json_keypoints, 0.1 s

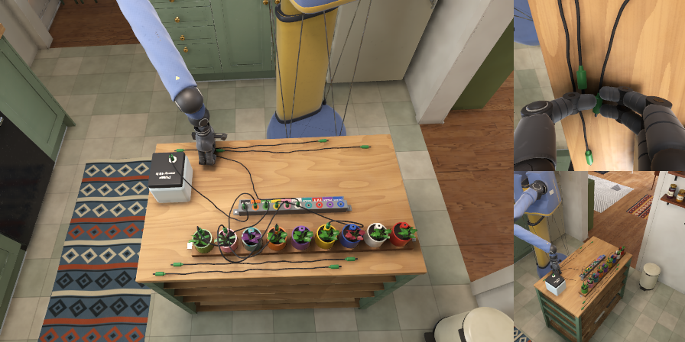R 437 -714 885, -1 1 -100, 88 -48 -1, 4, tips 0 -16 158, 15 9 159, -15 12 160. Base. Camera 1235 -768 2071, -48 15 -87, 37 93 -4
{"arm": {"points": [437.8, -715.3, 1005.1, 426.4, -708.7, 885.2, 447.5, -720.3, 885.0], "thumb": [0.0, -16.1, 158.4], "index": [15.2, 9.4, 159.4], "middle": [-15.2, 11.5, 159.9]}, "base": [0.0, 0.0, 0.000]}

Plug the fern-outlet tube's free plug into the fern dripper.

{"arm": {"points": [435.2, -716.8, 1015.0, 426.4, -711.3, 895.0, 443.9, -720.9, 894.9], "thumb": [0.0, -8.1, 154.4], "index": [15.2, 4.4, 156.4], "middle": [-15.2, 4.5, 156.9]}}
